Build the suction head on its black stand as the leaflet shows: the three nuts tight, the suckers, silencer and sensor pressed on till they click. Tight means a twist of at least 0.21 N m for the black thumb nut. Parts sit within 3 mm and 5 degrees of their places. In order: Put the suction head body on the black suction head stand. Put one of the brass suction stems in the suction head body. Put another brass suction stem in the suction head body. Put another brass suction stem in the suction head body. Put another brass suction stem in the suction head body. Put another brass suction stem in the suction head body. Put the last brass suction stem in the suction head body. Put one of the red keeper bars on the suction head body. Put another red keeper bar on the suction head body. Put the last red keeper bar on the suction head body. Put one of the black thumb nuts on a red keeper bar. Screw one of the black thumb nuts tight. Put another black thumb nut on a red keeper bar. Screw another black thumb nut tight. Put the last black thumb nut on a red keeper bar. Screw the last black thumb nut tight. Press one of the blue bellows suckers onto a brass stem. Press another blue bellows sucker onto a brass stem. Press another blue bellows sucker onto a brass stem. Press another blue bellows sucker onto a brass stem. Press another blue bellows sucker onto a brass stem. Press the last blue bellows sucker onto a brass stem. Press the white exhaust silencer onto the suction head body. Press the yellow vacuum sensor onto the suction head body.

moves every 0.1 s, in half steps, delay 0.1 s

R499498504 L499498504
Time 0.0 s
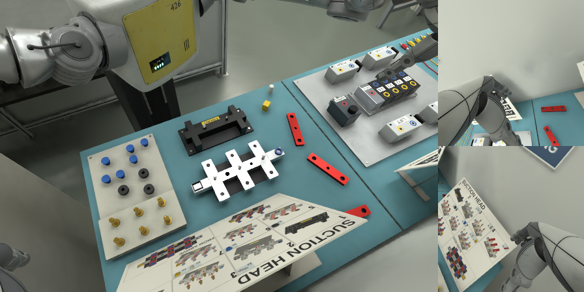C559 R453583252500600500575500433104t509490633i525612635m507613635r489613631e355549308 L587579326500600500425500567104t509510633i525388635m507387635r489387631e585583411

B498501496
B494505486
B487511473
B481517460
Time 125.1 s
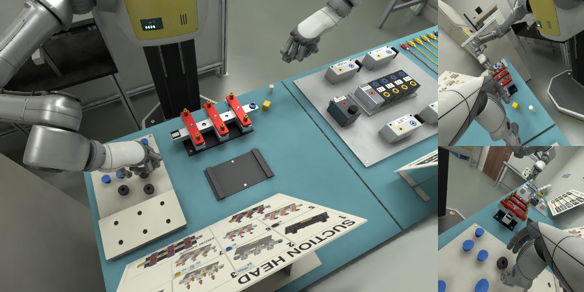C559 R449648323500600500591500542046t514520634i525582635m507582635r489543571e353609354 L560623401500600500590500543028t515480622i516418623m507453580r489457571e605591491

R499510503t500502500i500499500m500498500
R497524503500498500500t501505500i500495500m500495500
R497530503t501508500i500492500m500492500
R496526501t502510500i500490500m500490500
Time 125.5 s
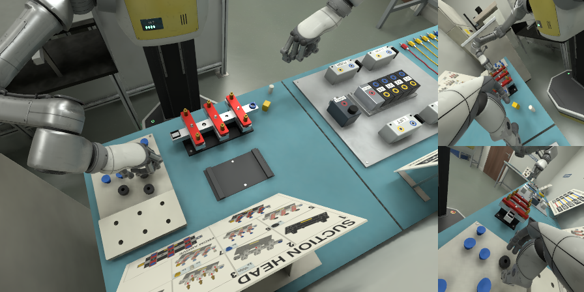C559 R449652323500600500590500543037t514524634i525577635m506577635r489543571e353611354 L560623402500600500590500543028t515480622i516418623m507453580r489457571e605591491

R498518501t502510500i500489500m500489500
R499510503t500501500i500499500m500499500
R499504503t500506499i500497499m500497499r500500498
Rt501513496i499495498m500495497r500500497
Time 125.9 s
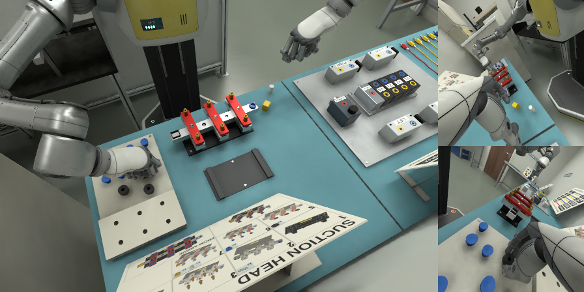C559 R449655323500600500590500543022t515532634i525570635m507570635r489544570e353612355 L560623402500600500590500543028t515480622i516418623m507453580r489457571e605591491

Rt501516496i499491498m500491497r500500497
Rt501514496r500500497
Rt501513496r500500497
Rt501514496r500500497
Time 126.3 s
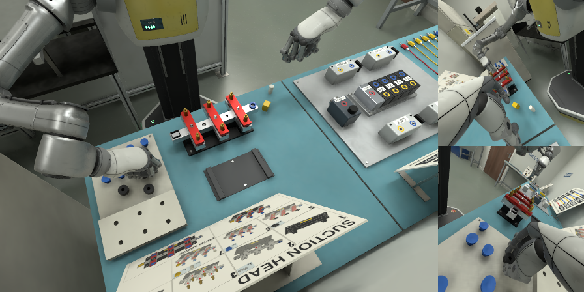C559 R449655323500600500590500543020t516533633i525568635m507569635r489544566e353612355 L560623402500600500590500543028t515480622i516418623m507453580r489457571e605591491

R498496501t501514496r500500497
R498484501t500509498i500496499m500494498r500501497
R499468503t500509498r500501497
R499446503t500509498
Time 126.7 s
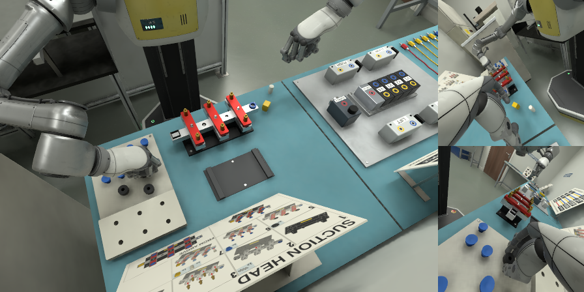C559 R449652323500600500590500543020t516532634i526568635m507569635r489544563e353611354 L560623401500600500590500543028t515480622i516418623m507453580r489457571e605591491

R499426503t500510497r500501498
R507408510500496500500t500510497i499496499
R521402519500492500500t500510497r500501499
R546420534500484500500t500510497i499495499r500501499
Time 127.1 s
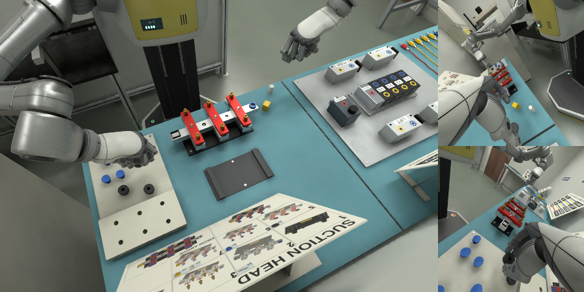C559 R452632326500600500588500547020t516532634i526568635m507569635r489546561e356602352 L560623402500600500590500543028t515480622i516418623m507453580r489457571e605591491

R570444549500476500500t501512497m499493498e564474469
R584472559500470500500t501513496i499494498e580488468
R587492563500468500500t501514496i499493498m500492497e585498471
R588502565500468500500t501514496m500492497
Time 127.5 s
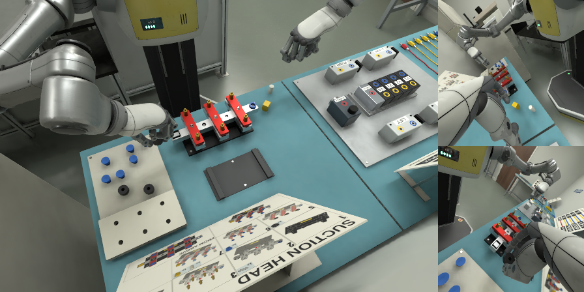C559 R470627338500600499576501565020t516533633i526568635m507569635r489546560e371599345 L560623402500600500590500543028t515480622i516418623m507453580r489457571e605591491

R589502564502468499500t501516496i499492498m500491497
R589502564502468499500t501516496
R588504565499468498500t501516496
R588504565499468498500t501516496
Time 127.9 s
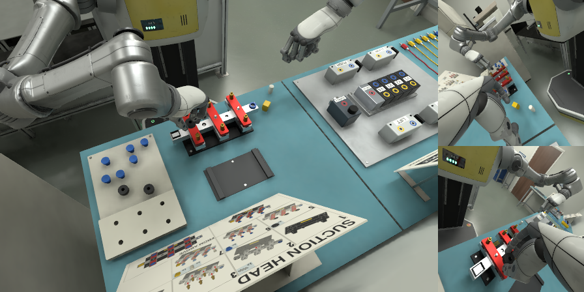C559 R490628352500600500558500582019t516533634i526567635m507569635r489546560e393600341 L560623402500600500590500543028t515480622i516418623m507453580r489457571e605591491

R588504565499468498500t501516495
R588506565500470500500t501516495
R585508563500470500500t501516495e608496516
R574510554499474498500t501516495e592496519
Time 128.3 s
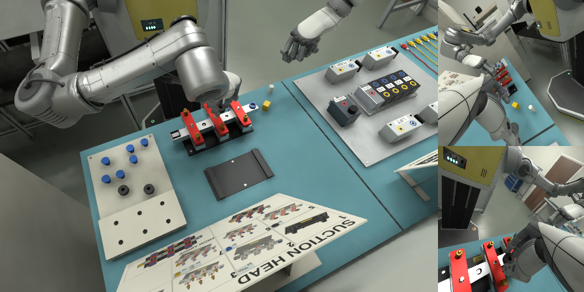C559 R510630365499600500538500593019t516533634i526568635m507569636r489546560e417600343 L560623402500600500590500543028t515480622i516418623m507453580r489457571e605591491

R558516543499480498500t501516495e571504519
R531520526499488498500t501516495e544508513
R510518512t501516495
R499508503t501516495
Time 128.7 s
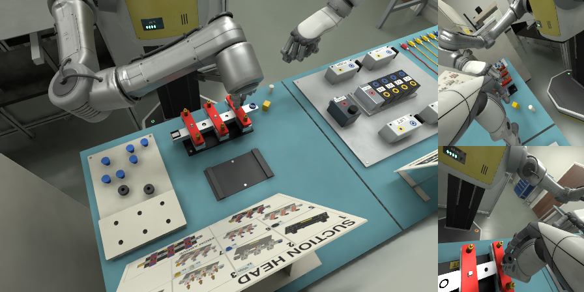C559 R516634369499600500530500595019t516533634i526568635m507569636r489546560e427601346 L560623402500600500590500543028t515480622i516418623m507453580r489457571e605591491

Rt501516495
Rt501516495
Rt501516495
Rt501516495
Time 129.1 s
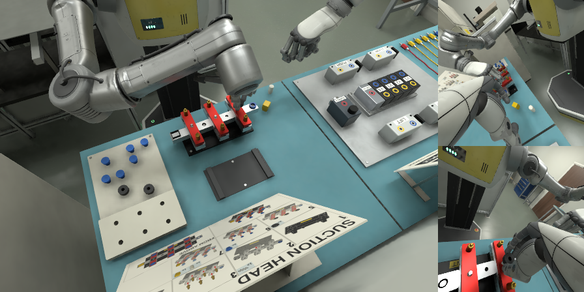C559 R516634369500600500531500595019t516533634i526568635m507569636r489546560e427601346 L560623402500600500590500543028t515480622i516418623m507453580r489457571e605591491

Rt501516495
Rt501516495
Rt501516495
R496498501t501516495
Rt501516495
R496498501t501516495
Rt501516495
Rt501516495
Rt501516495
Rt501516495
Rt501516495
Rt501516495
Rt502516495
Rt502516495
Rt502516495
Rt502515495m499491496
R496502501t502515495
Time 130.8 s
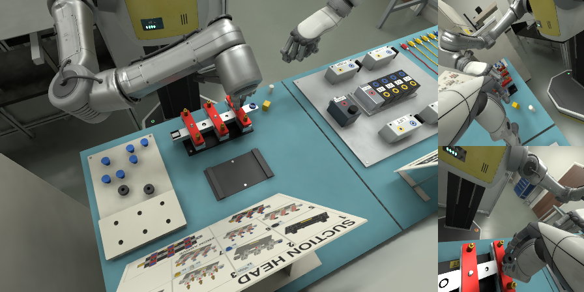C559 R516634369500600500531500595019t516533634i526567635m507569635r489546560e427601346 L560623402500600500590500543028t515480622i516418623m507453580r489457571e605591491

R496506501t502516495
R496508501t502516496
R497508503t502516496
R499506504t502516496
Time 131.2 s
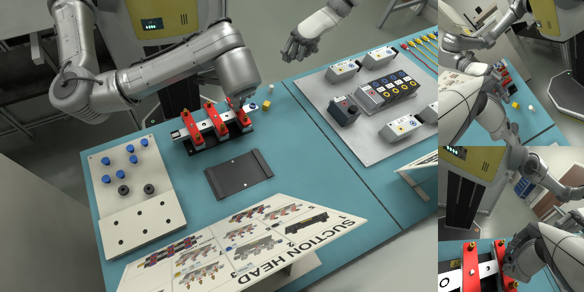C559 R516636369500600500531500595019t516533634i526567635m506568635r489546560e426602346 L560623402500600500590500543028t515480622i516418623m507453580r489457571e605591491

R501506504t502516495
R501506502t502516495
R499504503t502516495
R499502503t502516495m500492497
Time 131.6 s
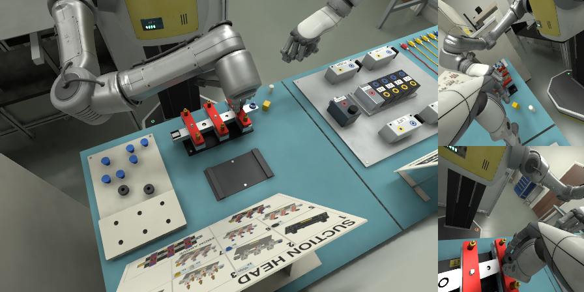C559 R516637369500600500531500595019t516532634i526567635m506568635r489546560e426603346 L560623402500600500590500543028t515480622i516418623m507453580r489457571e605591491

Rt502516495
R498502501t502516495
Rt502516495
Rt502516495
R499502503500524500500t502516495
R499502503500568500500t502516495
R496502501499598498500t502516495i498494498
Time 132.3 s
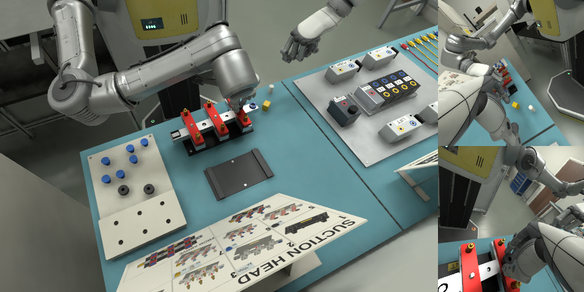C559 R516637369499600499559501580019t516532634i526567635m507568635r489546560e421604345 L560623402500600500590500543028t515480622i516418623m507453580r489457571e605591491

R496502501499610498500t502517495
R499500503501586497500t502516495
R499494503501544497500t502516495i499493498
R499492503501512497500t501516495
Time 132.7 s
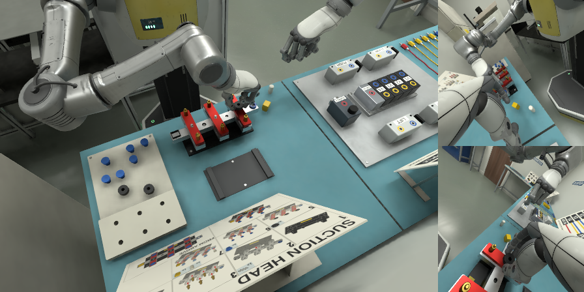C559 R516637370499600500590501543019t516532634i525567635m506568635r489546560e410604343 L560623402500600500590500543028t515480622i516418623m507453580r489457571e605591491

Rt502517495
Rt502517495
Rt502517495
Rt501517495
Rt501509498i499497499m500496499
Rt500501500i500500501m500499500
Rt500499500i500501500m500501500
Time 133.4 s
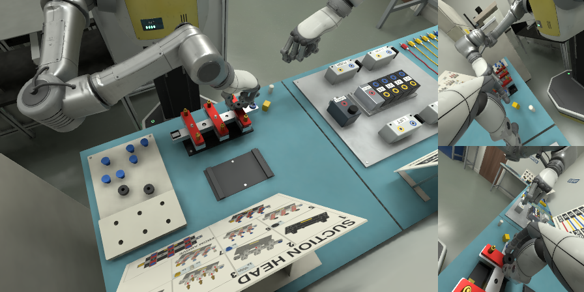C559 R516637370500600500590500543021t515531634i525568635m507569636r489546560e409605343 L560623401500600500590500543028t515480622i516418623m507453580r489457571e605591491

hold
Rt500500499i500501499m500501499
Ri500502500m500502500
Rt499496500i500505500m500505500r500500501
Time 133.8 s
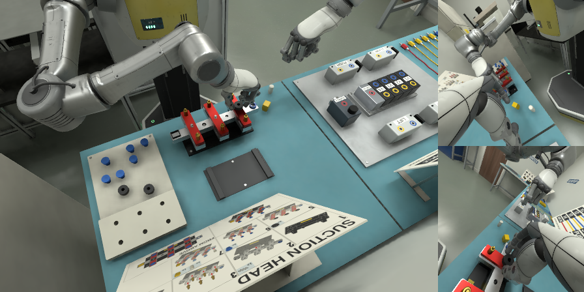C559 R516636370500600500590500543024t515529634i525569635m507570635r489546560e409604343 L560623402500600500590500543028t515480622i516418623m507453580r489457571e605591491

Rt499495500i500506500m500505500r500498505
Rm500504500r500499506
Rt500499500r500499506
R494500508r500499506
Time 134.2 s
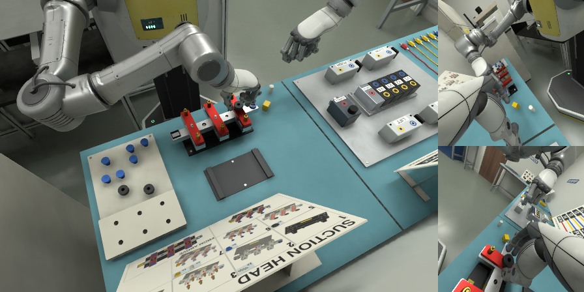C559 R516636370500600500590500543034t514525634i525575635m507575635r489545567e409604343 L560623402500600500590500543028t515480622i516418623m507453580r489457571e605591491

R486502521i500501500
R475504520r500499503
R464502507
R470500493r500500501
